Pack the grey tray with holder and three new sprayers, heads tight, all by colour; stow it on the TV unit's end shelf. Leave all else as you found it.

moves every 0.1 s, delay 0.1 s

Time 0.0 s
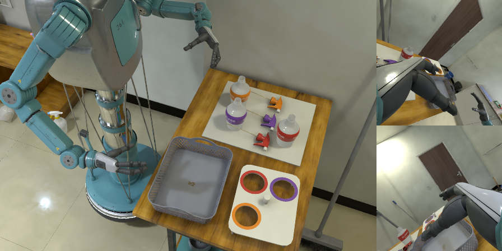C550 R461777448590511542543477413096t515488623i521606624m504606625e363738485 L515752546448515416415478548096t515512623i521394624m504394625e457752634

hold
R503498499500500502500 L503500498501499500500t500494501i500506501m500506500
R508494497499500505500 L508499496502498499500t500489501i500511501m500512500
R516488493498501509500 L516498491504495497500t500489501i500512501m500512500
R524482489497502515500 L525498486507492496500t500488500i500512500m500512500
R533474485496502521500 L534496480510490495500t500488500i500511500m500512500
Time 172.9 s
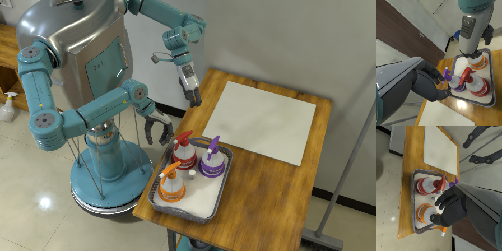C550 R475777462485588454585535540025t515526624i521566625m504567625e404723432 L505760494513599501464504593026t516475625i521434626m504433625e508744580

R491506490490471511500 L487513497516526492500
R491506490491471511500 L486514497516527493500
R492506491492471511500 L486515498515528493500
R493506492493470510500e501495501 L486516498514528493500
R494507492494470510500 L487517499513528494500
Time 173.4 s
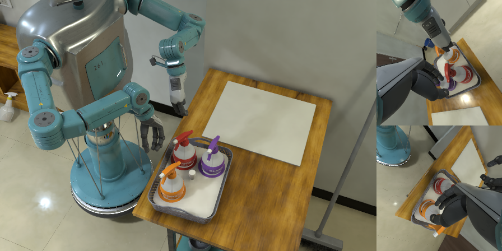C550 R472779457497578437550555567025t515527624i521566625m504567625e404723432 L499767494530594517507480598025t516474625i521433625m504433625e507741574

R494508492494470510500 L486517499513529494500
R495509493495470510500 L486518499512529495500
R496509494496469509500 L487519499512529496500
R496510495497469509500 L487520500511530496500
R496512495498469509500 L487521500510530497500
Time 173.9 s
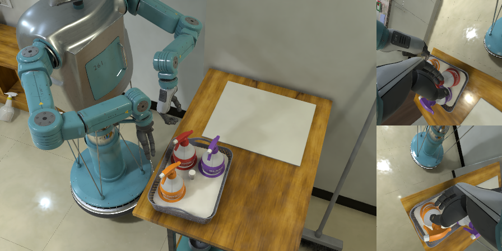C550 R470784453521573435498566575025t515527624i521566625m504567625e403722432 L492776493548586517551457574025t516473625i521433625m504433625e504740568

R496513496499469509500 L487523500510530498500
R497514496500469508500 L487525500510531498500
R497517497501469507500e500503500 L488527500509531499500
R497521499502468507500 L488530501509531500500
R497524500502468506500 L488532501508531501500
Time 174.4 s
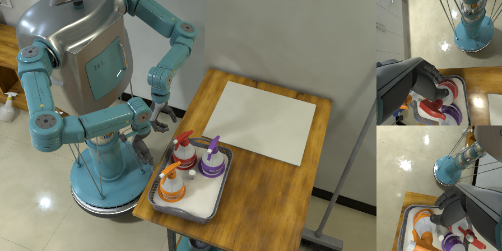C550 R469792452542578454449563559025t515526624i521566625m504567625e403724431 L486790493556583502579445527025t516473625i521433625m504433625e500742562

R497527500503470506500 L489532500508530501500e492503491
R497525500503474505500 L490528500507526501500e493498491
R498521501503478504500 L492523500505521501500e494499492
R499514501502484503500 L495516501504515501500
R499509501501490502500 L497511501502510501500
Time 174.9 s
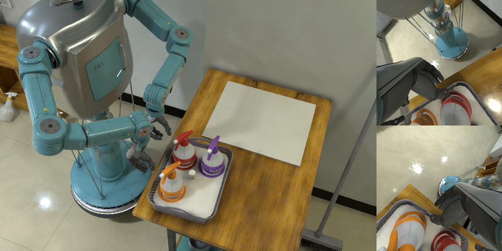C550 R468805453551584481421554530025t515527624i521566625m504567625e403730432 L480805492552584486582446481025t516473625i521433626m504433625e495745558

R500504500500495501500
R500502500 L500502500500501500500
L500500500
hold
L500500500
R502503499 L503503499
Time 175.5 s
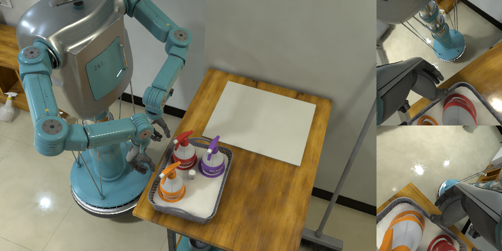C550 R468806453551585484419553525025t515526624i521566625m504567625e404731432 L480806492551585484581447475025t516473625i521433626m504433625e494746557

R505508498 L506508498
R509516498500501500500 L510516497500501500500
R511523497 L512522497
R509525497 L509525497
R505524498t500501500i500498500m500498500 L505524498t499497500i500503500m500502501
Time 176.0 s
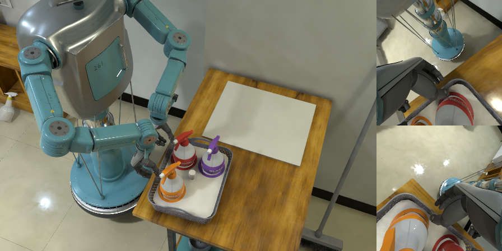C550 R472814452550585484419553526025t515526624i521566625m504567625e407734434 L484814491550585484581447474025t516473625i521433626m504433625e493748557

R502519499t500504500i500496500m500496500 L502519499t499494500i500505500m500504501
R502512499i500496500m500496500e504503503 L502512500i500505500m500505500
R502506500i500495500m500495500 L501506500t500495500i500506500m500506500
R501501500t500503500i500495500m500495500 L501502500t500495500i500506500m500506500
Ri500495500m500495500 Lt500495500i500506500m500506500
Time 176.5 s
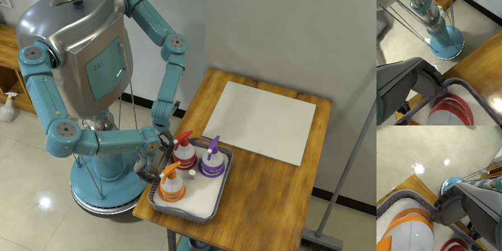C550 R473821452550585484419553526016t515530624i521561625m504561625e410738436 L485821491550585484581447474013t515467625i521440626m504439626e490752556

Rt500503500i500495500m500495500 Lt500495500i500506500m500506500
Rt500503500i500495500m500495500 Lt500495500i500506500m500506500
Rt500503500i500495500m500495500 Lt500499500i500506500m500506500
Rt500503501i500495500m500495500 Lt501492497i499505497m500502498
Rt499503501i500495500m500496500 Lt502480492i499512494m501505496
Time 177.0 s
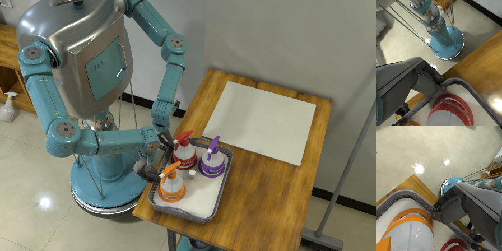C550 R473821452550585484419553526005t516534624i521554626m504554625e410738436 L485821491550585483581447474002t515464625i521447626m504447626e490752556

Rt500504500i500497500 Lt504470486i498517491m501508495
Rt500506498i499496498m500498499 Li499518491m501508495
Rt502517494i499489495m500495497 Li497518491m500509495
Rt503527488i498484492m500491495 Lt502472487
Rt504530486i498483491m501491495
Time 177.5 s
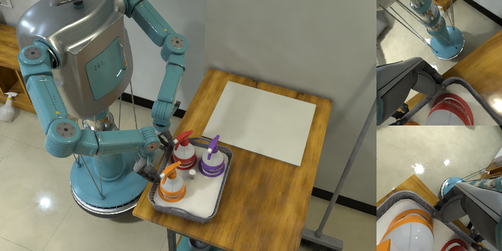C550 R473821452550585484419553526000t515536625i521549625m504551625e410738436 L485821491550585484581447474000t515461624i520447625m504447625e490752556

Rt504532485i497482491m501490495
L500499499
R501499500t503531486
R501499501
hold
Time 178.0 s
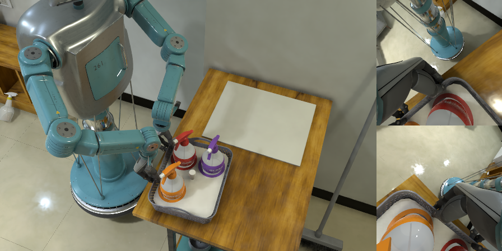C550 R473821452550585484419552526000t515537624i521550625m504551625e410738436 L486821491550585484581447474000t514461624i520447625m504447625e490752556

hold
R500495501 L500495499
R501491501 L500491500
R502485504500501499500 L501485502
R503482509500502499500 L504482507500501499500
